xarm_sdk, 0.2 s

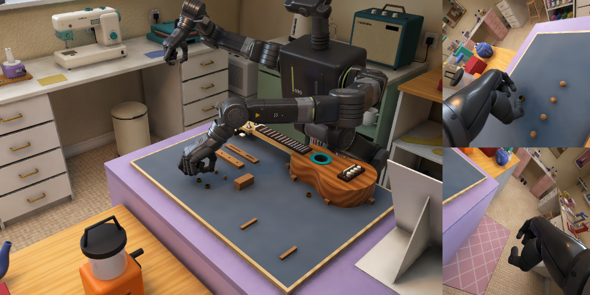R 424 -386 179, 0 0 -100, 100 0 0, 10, tips 18 29 107, 18 65 107, 6 44 74, -10 40 66, -22 39 59. L 696 101 39, 0 0 -100, -88 47 0, 10, tips 18 -29 106, 18 -65 108, 6 -43 74, -10 -40 66, -21 -39 59. Base. Camera 1245 870 686, -55 -66 -51, -77 64 -1
right.set_servo_cartesian([424.0, -385.6, 178.6, 180.0, -0.1, 90.3])
right.set_gripper_position(88)
right.move_thumb(17.6, 29.4, 106.6)
right.move_index(17.5, 65.0, 107.4)
right.move_middle(6.5, 43.6, 73.8)
right.move_ring(-10.0, 40.0, 65.8)
right.move_little(-21.5, 39.4, 59.3)
left.set_servo_cartesian([696.3, 101.4, 39.0, 179.9, 0.1, -118.1])
left.set_gripper_position(85)
left.move_thumb(17.8, -29.4, 106.3)
left.move_index(17.8, -64.7, 108.2)
left.move_middle(6.5, -43.3, 74.4)
left.move_ring(-9.7, -40.0, 65.7)
left.move_little(-21.4, -38.8, 59.2)
base.move(0.0, 0.0, 0.0)

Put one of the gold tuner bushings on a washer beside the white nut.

right.set_servo_cartesian([424.1, -385.6, 178.6, 180.0, -0.1, 90.3])
right.set_gripper_position(93)
right.move_thumb(17.7, 28.9, 106.0)
right.move_index(17.4, 64.8, 107.4)
right.move_middle(6.5, 43.8, 73.4)
right.move_ring(-10.0, 39.9, 65.7)
right.move_little(-21.2, 39.4, 58.6)
left.set_servo_cartesian([696.7, 101.9, 38.4, 180.0, 0.2, -117.9])
left.set_gripper_position(84)
left.move_thumb(17.8, -29.3, 106.3)
left.move_index(17.8, -64.7, 108.1)
left.move_middle(5.7, -44.0, 73.8)
left.move_ring(-9.8, -40.0, 65.8)
left.move_little(-21.1, -38.8, 59.2)
base.move(0.2, 0.0, 0.0)
